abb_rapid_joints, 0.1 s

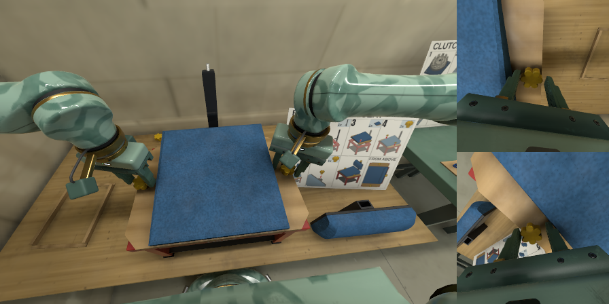R joints 104 50 -90 133 129 -111 -32, 376 -182 227, 0 -1 -100, 48 88 0, 47. L joints 121 50 -108 133 -111 95 37, 379 186 230, 1 -1 -100, 25 97 -1, 47. Torso joints 259. Base. Camera 175 -9 567, 62 -7 -78, -11 -99 0
T_ROB_R: MoveAbsJ [104.4,50.1,-89.7,133.2,129.1,-110.7,-32.2], vmax, fine, tool0;
T_ROB_R: g_MoveTo 47.3;
T_ROB_L: MoveAbsJ [121.2,50.1,-107.8,132.9,-110.8,94.9,37.2], vmax, fine, tool0;
T_ROB_L: g_MoveTo 47.3;
Set_torso [259.1];
Set_base [0.0,0.0,0.0];

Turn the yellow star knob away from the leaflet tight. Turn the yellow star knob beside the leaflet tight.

T_ROB_R: MoveAbsJ [100.3,50.0,-85.4,133.1,130.0,-114.7,-56.3], vmax, fine, tool0;
T_ROB_L: MoveAbsJ [118.7,50.4,-105.2,132.8,-112.4,97.2,63.1], vmax, fine, tool0;
